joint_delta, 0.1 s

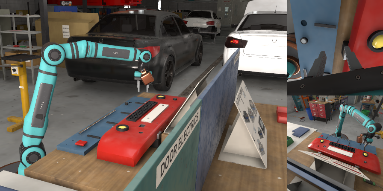R joints -51 10 88 0 81 117, 504 547 113, 0 0 -100, 91 41 0, 44. Camera 1330 -1112 619, -43 86 -28, 89 45 2

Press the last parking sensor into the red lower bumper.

R460446578500477476500
